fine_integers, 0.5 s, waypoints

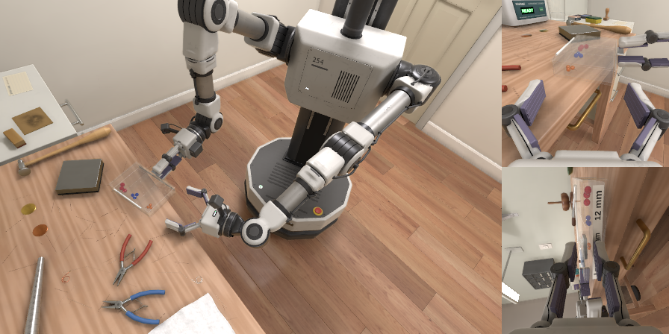R 640 -328 30, 97 -15 -17, -17 2 -99, 22. L 707 -234 18, 7 -100 -7, -100 -7 0, 96. Camera 1018 47 694, -60 -19 -78, -41 91 10
64008,-32827,2992,-12551,14488,-12304,2171,70720,-23412,1762,13099,-12280,12235,9600

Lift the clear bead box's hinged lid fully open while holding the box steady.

64250,-32857,2966,-12558,14507,-12289,2171,70765,-23423,1666,13079,-12252,12285,9599
